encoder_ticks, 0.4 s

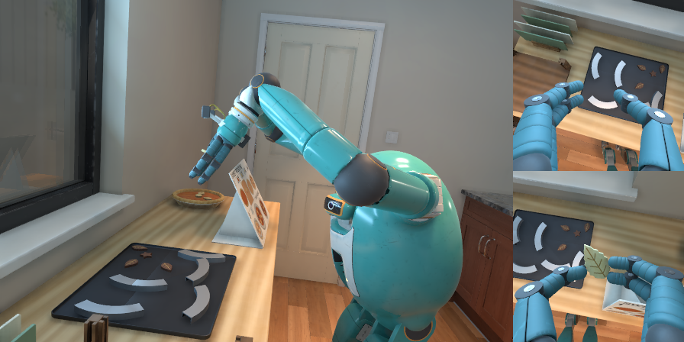R joints 107 61 -56 98 -99 98 -32, 557 -171 332, 49 -1 -87, 2 -100 3, 26, tips 0 -24 129, 12 21 131, -12 19 130. L joints 98 66 -44 96 -105 99 -41, 577 242 345, 54 2 -84, 1 -100 -1, 44, tips 0 31 146, 12 -30 146, -12 -30 146. Torso joints 465. Base. Camera 556 1039 496, -13 -98 -17, -99 11 10
3261,2744,1414,3162,921,3164,1679,26,0,-24,129,12,21,131,-12,19,130,3158,2799,1548,3144,859,3179,1577,44,0,31,146,12,-30,146,-12,-30,146,465,0,0,2048

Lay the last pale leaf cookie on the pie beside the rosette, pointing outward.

3212,2843,1435,3167,899,3109,1605,11,0,-21,128,12,17,129,-12,17,130,3158,2800,1548,3143,859,3179,1577,44,0,31,146,12,-30,147,-12,-30,147,465,0,0,2048
